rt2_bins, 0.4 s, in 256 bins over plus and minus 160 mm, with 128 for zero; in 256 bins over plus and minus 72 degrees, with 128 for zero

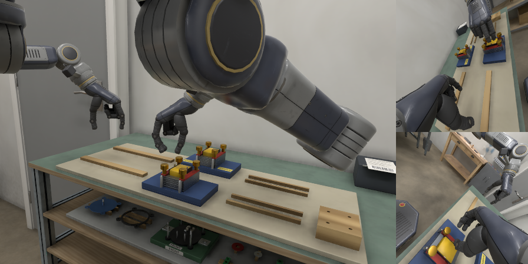R 389 27 128, 0 0 -100, -18 98 0, 26, tips 15 26 124, 24 67 125, 6 67 125, -10 40 66, -22 39 60. L 435 299 144, 0 -1 -100, -64 77 0, 46, tips 15 -5 125, 15 -88 126, 7 -43 74, -10 -40 66, -22 -39 60. Base. Camera -157 -336 329, 86 45 -23, 47 -88 4

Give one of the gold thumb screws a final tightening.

0 146 127 128 127 128 61 186 128 128 128 128 128 128 128 128 128 128 128 128 128 128 128 128 128 128 128 128 128 135 128 128 128 128 128 128 128 128 128 128 128 128 128 128 128 128 128 128
